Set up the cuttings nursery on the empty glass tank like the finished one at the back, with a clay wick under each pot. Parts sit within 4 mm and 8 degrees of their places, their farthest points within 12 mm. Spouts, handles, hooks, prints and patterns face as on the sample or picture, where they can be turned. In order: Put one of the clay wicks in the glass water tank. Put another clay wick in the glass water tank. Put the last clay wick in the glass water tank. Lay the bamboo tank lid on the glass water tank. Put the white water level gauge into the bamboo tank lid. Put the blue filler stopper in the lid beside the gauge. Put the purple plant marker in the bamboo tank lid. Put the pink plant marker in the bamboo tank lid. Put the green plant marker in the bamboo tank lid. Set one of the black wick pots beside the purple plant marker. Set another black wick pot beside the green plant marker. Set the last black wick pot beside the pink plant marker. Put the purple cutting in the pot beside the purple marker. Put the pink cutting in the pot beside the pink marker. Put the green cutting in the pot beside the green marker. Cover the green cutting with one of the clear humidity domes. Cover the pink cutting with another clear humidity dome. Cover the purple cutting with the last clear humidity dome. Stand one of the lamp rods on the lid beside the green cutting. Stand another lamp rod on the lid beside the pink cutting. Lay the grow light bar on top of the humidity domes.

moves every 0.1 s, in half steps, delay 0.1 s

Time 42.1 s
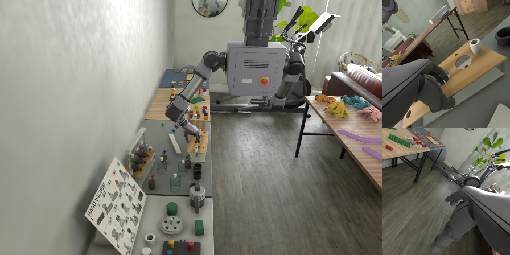C527 R655719781500600500505500600096t515488623i526605624m505606625r484606622l460602603e639675678 L504750683501600502401500514040t515480624i523425625m505425625r488457555l472460551e479665617

Lt500502500i500499500m500500499r500501503l500501502
L500496500t500502500i500499500m500499500r500503506l501502505
L500480502t500503500i500499500r500502507l501502506
L501460506502498500500t500502500r500502506l500501505
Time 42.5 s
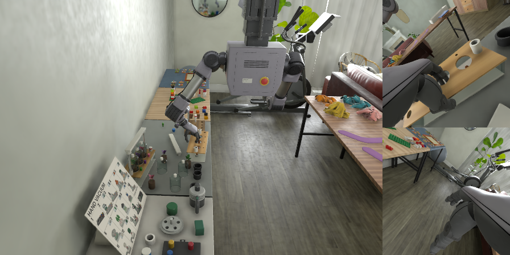C527 R655718781500600500505500600096t515488623i526605624m505606625r484606622l460602603e639675678 L504748683501600502401500514044t515483624i523423625m505424625r489459561l473462555e478664617

L500436524501492496500m500499500r500501505l500500504
L502418545501486490500l500500502
L502430579502476486500
L505454602501468482500t500498500i500502500m500502500l500500501
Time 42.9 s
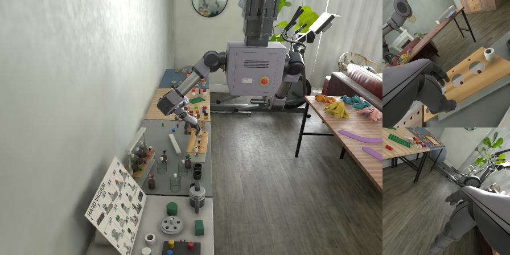C527 R654719781500600500505500600096t515488623i526605624m505606625r484606622l460602603e639675678 L504733696507600504400507500046t515484624i523423625m505423625r489460566l473462559e466655622

L509474617501464478500t500495500i500505500m500505500
L507484618503462478500
L507490618503462482500t500496500i500505500m500505500
L507490616500462488500t500496500i500504500m500504500
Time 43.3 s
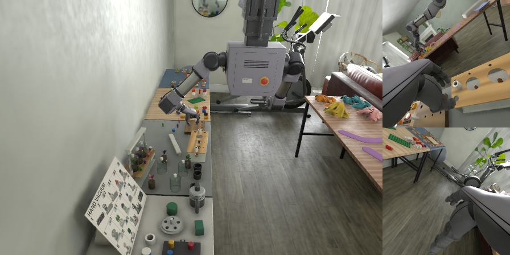C527 R655719781500600500505500600096t515488623i526605624m505606625r484606622l460602603e639675678 L507729722520598509407522472035t515479624i523429625m505429625r489460566l473462560e471662635

L509490619499462494500t500496500
L509490619496462497500t500498500
L512490621493460503500t501491498i500506499m500505499r500499499l500500498
L512488623493460507500t500499500i500501500m500501500r500499500l500501500
